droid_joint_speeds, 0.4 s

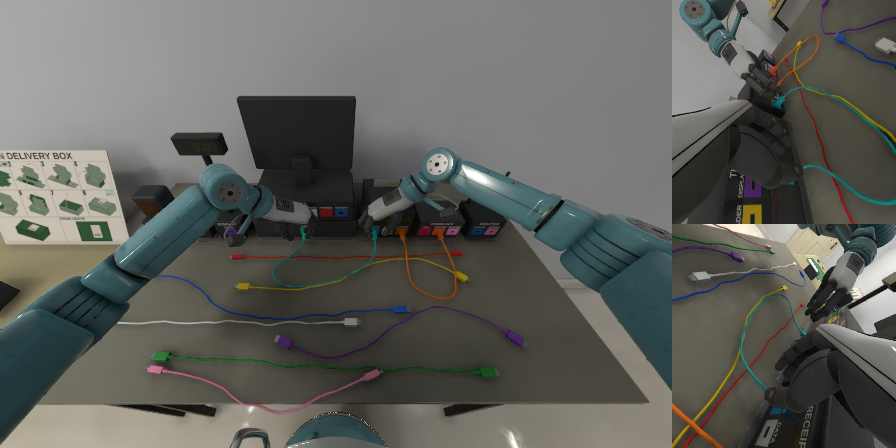R joints 78 32 -74 75 102 -66 -62, 547 -113 77, 10 1 -99, -8 100 0, 26, tips 16 26 124, 21 68 126, 4 68 125. L joints 55 31 -45 100 65 -72 -31, 523 93 93, 21 1 -98, -25 97 -4, 26, tips 16 -26 124, 21 -68 125, 4 -67 126. Torso joints 310. Base. Head 0 46. Camera 148 0 517, 70 0 -72, 0 -100 0

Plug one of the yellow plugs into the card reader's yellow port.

[0.02, 0.26, -0.01, 0.58, -0.18, 0.14, 0.57, 0.73, 0.000, 0.000, 0.000, 0.000, 0.000, 0.000, 0.000, 0.000, 0.000, -0.12, 0.11, 0.08, 0.42, -0.44, -0.16, 0.94, 0.73, 0.000, 0.000, 0.000, 0.000, 0.000, 0.000, 0.000, 0.000, 0.000, 0.000, 0.000, 0.000, 0.000, 0.00, 0.00]
